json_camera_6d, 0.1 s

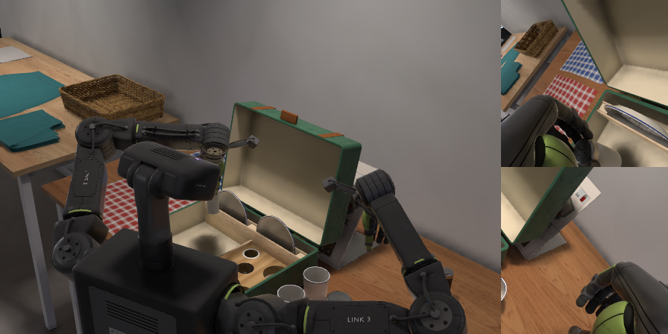R 280 171 1373, -2 89 46, 46 -40 79, 23, tips 15 28 124, 21 66 125, 4 66 125, -13 66 122, -28 68 109. L -102 55 1665, -2 89 46, 25 45 -86, 25, tips 15 -27 124, 21 -66 126, 4 -68 126, -12 -60 122, -28 -62 109. Base. Camera 1021, 1 -89 -46
{"right": {"position": [0.280, 0.171, 1.373], "rotation": [-0.889, -0.224, 0.399, 0.457, -0.403, 0.793], "gripper": 0.023, "thumb": [0.015, 0.028, 0.124], "index": [0.021, 0.066, 0.125], "middle": [0.004, 0.066, 0.125], "ring": [-0.013, 0.066, 0.122], "little": [-0.028, 0.068, 0.109]}, "left": {"position": [-0.102, 0.055, 1.665], "rotation": [0.967, -0.097, 0.235, 0.253, 0.450, -0.856], "gripper": 0.025, "thumb": [0.015, -0.027, 0.124], "index": [0.021, -0.066, 0.126], "middle": [0.004, -0.068, 0.126], "ring": [-0.012, -0.060, 0.122], "little": [-0.028, -0.062, 0.109]}, "base": [0.000, 0.000, 0.000]}

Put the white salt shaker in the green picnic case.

{"right": {"position": [0.281, 0.171, 1.373], "rotation": [-0.889, -0.224, 0.398, 0.457, -0.404, 0.792], "gripper": 0.023, "thumb": [0.015, 0.028, 0.124], "index": [0.021, 0.066, 0.125], "middle": [0.004, 0.066, 0.125], "ring": [-0.013, 0.066, 0.122], "little": [-0.027, 0.068, 0.109]}, "left": {"position": [-0.052, 0.077, 1.637], "rotation": [0.947, -0.129, 0.294, 0.320, 0.440, -0.839], "gripper": 0.010, "thumb": [0.017, -0.046, 0.118], "index": [0.020, -0.055, 0.122], "middle": [0.004, -0.061, 0.123], "ring": [-0.012, -0.060, 0.122], "little": [-0.028, -0.062, 0.109]}, "base": [0.000, 0.000, 0.000]}
